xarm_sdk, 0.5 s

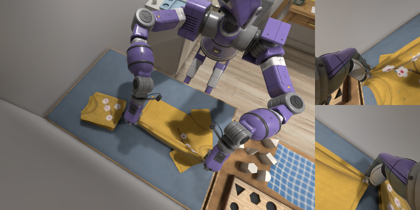R 701 -195 83, 3 0 -100, 100 0 3, 0, tips 16 35 124, 22 49 125, 4 47 125, -12 47 122. L 702 182 83, 3 0 -100, -100 0 -3, 0, tips 15 -35 125, 21 -50 125, 4 -49 126, -12 -47 122. Base. Camera 844 -18 785, -37 -17 -92, -49 87 3
right.set_servo_cartesian([700.8, -195.3, 82.6, 178.2, 0.1, 89.9])
right.set_gripper_position(0)
right.move_thumb(15.6, 35.2, 124.3)
right.move_index(21.7, 49.0, 125.3)
right.move_middle(4.5, 47.2, 125.2)
right.move_ring(-12.4, 47.2, 122.0)
left.set_servo_cartesian([701.6, 181.6, 83.2, -178.6, -0.3, -90.0])
left.set_gripper_position(1)
left.move_thumb(15.2, -34.6, 124.8)
left.move_index(21.0, -50.0, 125.4)
left.move_middle(4.5, -49.4, 126.2)
left.move_ring(-12.3, -46.7, 121.9)
base.move(0.0, 0.0, 0.0)

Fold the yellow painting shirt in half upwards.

right.set_servo_cartesian([703.5, -196.1, 93.6, 177.2, -0.2, 89.9])
right.move_thumb(22.2, 81.0, 97.3)
right.move_index(17.0, 21.0, 109.2)
right.move_middle(5.3, 33.6, 116.9)
right.move_ring(-12.4, 47.9, 122.0)
left.set_servo_cartesian([702.9, 182.1, 93.3, -177.7, -0.1, -90.0])
left.set_gripper_position(3)
left.move_thumb(22.0, -80.9, 97.8)
left.move_index(18.0, -24.5, 111.3)
left.move_middle(5.2, -33.8, 116.8)
left.move_ring(-12.3, -46.6, 121.9)
